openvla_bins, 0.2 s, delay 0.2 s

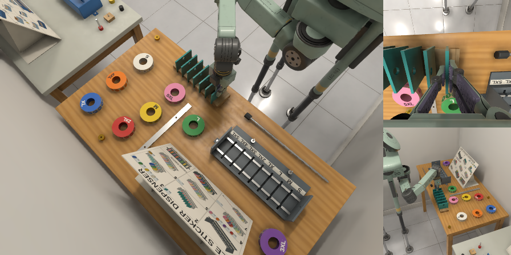R 112 -152 937, 3 34 94, 68 68 -27, 5. Base. Camera 904, -3 -34 -94

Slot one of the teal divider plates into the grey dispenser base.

128 124 114 128 128 128 0 128 128 128
